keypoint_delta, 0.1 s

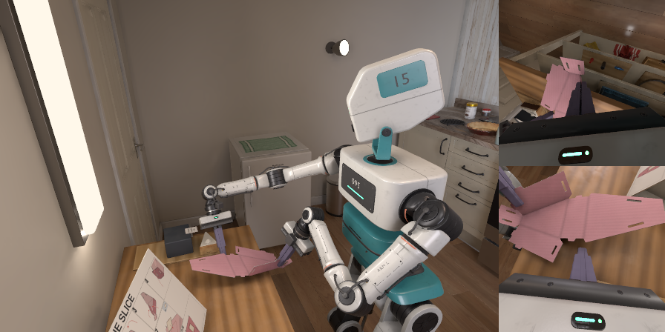R -153 810 1039, 19 84 -51, -93 -1 -36, 0. L 72 821 990, -45 88 15, 48 39 -79, 1. Base. Camera 846, -2 38 92, 100 6 0

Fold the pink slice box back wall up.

R506514483504500501496500498 L496497500504502505508506498
